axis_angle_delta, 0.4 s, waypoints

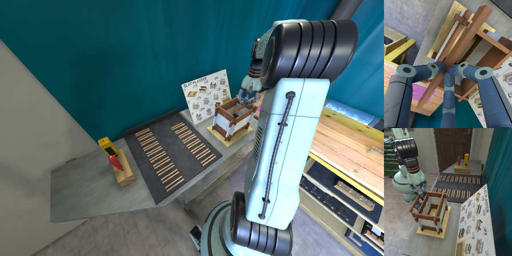R 324 -401 282, -3 -2 -100, 100 0 -3, 3, tips 0 -14 143, 5 6 141, -5 6 141. Base. Head -36 47. Camera 36 163 691, 55 -40 -73, -59 -81 0

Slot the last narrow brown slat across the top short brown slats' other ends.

position: 0.0 0.0 -3.2; rotation: -0.05 -1.00 0.02 1.6; gripper: 1.9; thumb: 0.0 2.3 -1.5; index: -2.3 -1.6 -2.1; middle: 2.4 -1.6 -2.3
base: 0.0 0.0 0.0
